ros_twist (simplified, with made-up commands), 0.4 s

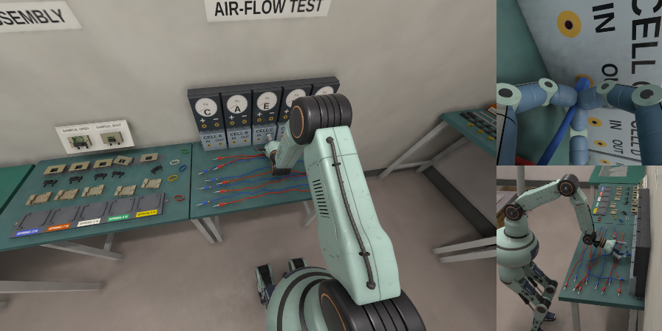R 653 -32 45, 94 -11 -33, 17 -68 71, 3, tips 0 -11 132, 6 3 131, -10 5 133. Base. Head -10 54. Camera 44 197 693, 58 -10 -81, -17 -98 0

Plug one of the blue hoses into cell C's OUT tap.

twist: {linear: {x: -0.031, y: 0.000, z: 0.001}, angular: {x: 0.00, y: -0.01, z: 0.00}}
gripper: {position: 0.000}
thumb: {thumb_x: 0.000, thumb_y: -0.006, thumb_z: 0.005}
index: {index_x: 0.009, index_y: 0.008, index_z: 0.010}
middle: {middle_x: -0.011, middle_y: 0.008, middle_z: 0.013}
cmd_vel: {linear: {x: 0.001, y: 0.000}, angular: {z: 0.000}}
head: {pan: 0.00, tilt: 0.00}
